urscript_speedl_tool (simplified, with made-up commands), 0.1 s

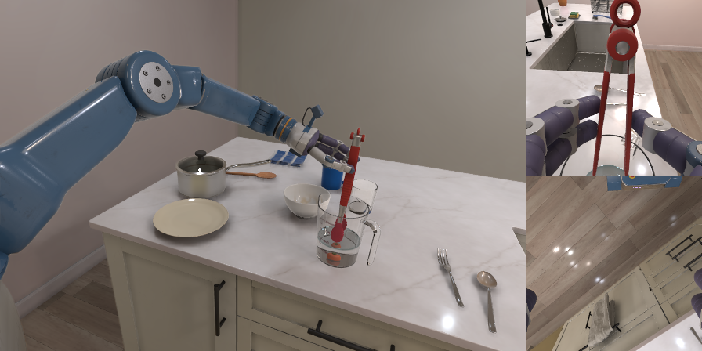R 306 187 82, 0 100 0, -50 0 87, 126, tips 0 -75 146, 12 74 147, -12 74 147. L 199 264 683, 87 37 -34, -37 1 -93, 23, tips 0 21 147, 12 -18 148, -12 -20 147. Camera 1429, 1 40 92, 100 -3 0

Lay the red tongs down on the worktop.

right: speedl(in_tool([0.000, 0.000, 0.000, 0.00, 0.00, 0.00]), a=5)
right: rq_move(0)
right: set_thumb([0.000, 0.000, 0.000])
right: set_index([0.000, 0.000, 0.000])
right: set_middle([0.000, 0.000, 0.000])
left: speedl(in_tool([0.059, 0.003, -0.021, 0.02, 0.01, 0.03]), a=5)
left: rq_move(255)
left: set_thumb([0.000, -0.081, -0.041])
left: set_index([0.000, 0.062, -0.026])
left: set_middle([0.000, 0.061, -0.025])
